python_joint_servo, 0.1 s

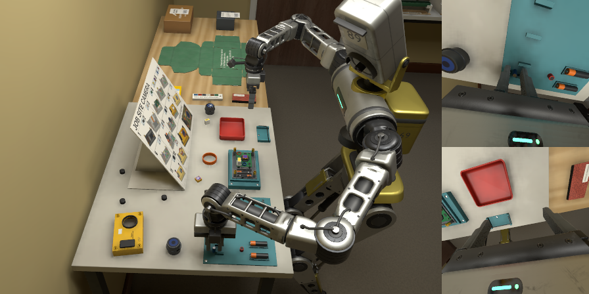R joints 97 68 -93 123 -86 92 -126, 362 -270 124, 1 0 -100, 1 -100 0, 110. L joints 68 58 -74 88 79 -87 -61, 476 344 21, 0 0 -100, -100 -1 0, 22. Torso joints 377. Base. Camera 476 947 942, 0 -75 -67, -100 -3 4
right.servo_j([1.698, 1.195, -1.620, 2.141, -1.500, 1.602, -2.204])
right.gripper.move(0.110)
left.servo_j([1.193, 1.012, -1.289, 1.534, 1.373, -1.519, -1.065])
left.gripper.move(0.022)
torso.move(0.377)
base.move(0.000, 0.000, 0.000)

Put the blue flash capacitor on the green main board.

left.gripper.move(0.000)
